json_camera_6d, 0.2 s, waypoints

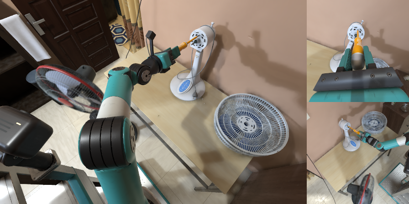R 81 -205 603, 69 -56 45, 62 13 -78, 31. Camera 1589, -6 -51 -86
{"arm": {"position": [0.081, -0.205, 0.603], "rotation": [-0.380, -0.815, -0.436, 0.615, 0.129, -0.778], "gripper": 0.031}}

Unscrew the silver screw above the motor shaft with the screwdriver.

{"arm": {"position": [0.081, -0.205, 0.602], "rotation": [-0.381, -0.815, -0.438, 0.616, 0.129, -0.777], "gripper": 0.021}}
